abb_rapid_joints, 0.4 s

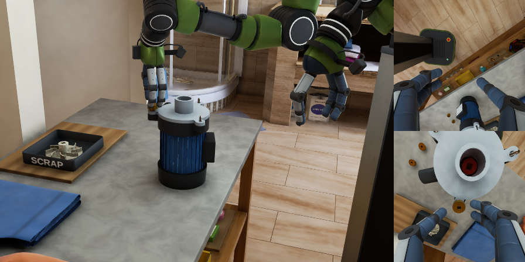R joints 9 6 99 -40 -102 -99, 480 -356 228, 0 1 -100, 17 98 1, 43, tips 0 -32 146, 12 28 147, -12 28 147. L joints -52 -18 132 -31 -87 -133, 304 26 284, 0 0 -100, 100 1 0, 63, tips 0 41 145, 12 -39 146, -12 -40 146. Torso joints 830. Base. Camera 951 618 588, -49 -78 -38, -86 52 4
T_ROB_R: MoveAbsJ [9.3,5.8,98.7,-40.5,-101.7,-98.8], vmax, fine, tool0;
T_ROB_R: g_MoveTo 43.2;
T_ROB_R: Set_thumb [0.0,-32.5,146.2];
T_ROB_R: Set_index [11.5,27.7,146.7];
T_ROB_R: Set_middle [-11.5,28.0,146.6];
T_ROB_L: MoveAbsJ [-52.2,-18.2,131.9,-31.1,-87.3,-133.0], vmax, fine, tool0;
T_ROB_L: g_MoveTo 63.3;
T_ROB_L: Set_thumb [0.0,40.9,145.1];
T_ROB_L: Set_index [11.5,-39.4,146.3];
T_ROB_L: Set_middle [-11.5,-39.5,146.3];
Set_torso [830.4];
Set_base [0.0,0.0,0.0];

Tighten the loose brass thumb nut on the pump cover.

T_ROB_R: MoveAbsJ [12.3,-1.8,104.8,-28.6,-75.0,-133.3], vmax, fine, tool0;
T_ROB_R: g_MoveTo 39.9;
T_ROB_R: Set_thumb [0.0,-29.6,145.7];
T_ROB_R: Set_middle [-11.5,28.3,146.3];
T_ROB_L: MoveAbsJ [-52.1,-18.1,131.8,-31.1,-87.3,-133.0], vmax, fine, tool0;
T_ROB_L: g_MoveTo 64.1;
T_ROB_L: Set_thumb [0.0,41.1,145.1];
T_ROB_L: Set_index [11.5,-39.8,146.4];
T_ROB_L: Set_middle [-11.5,-39.8,146.3];
Set_base [0.1,0.1,0.0];
